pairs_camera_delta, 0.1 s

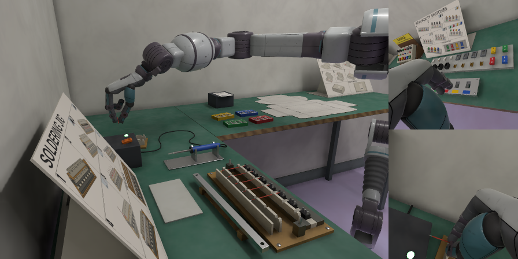R -268 -42 915, -15 95 27, -98 -10 -18, 0, tips 21 49 153, 25 68 155, 9 54 89. L 447 16 354, 3 95 32, 52 -29 80, 119, tips 22 14 152, 30 -130 154, 6 -130 154. Camera 1174, -3 -95 -32

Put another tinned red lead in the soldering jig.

R: position x=+45 y=+5 z=-32 rotation rx=-0.3 ry=-7.5 rz=-2.9 grip=+1 thumb thumb_x=+0 thumb_y=+2 thumb_z=+0 index index_x=+0 index_y=-1 index_z=-1 | L: position x=+0 y=+0 z=+0 rotation rx=-0.1 ry=+0.0 rz=+0.0
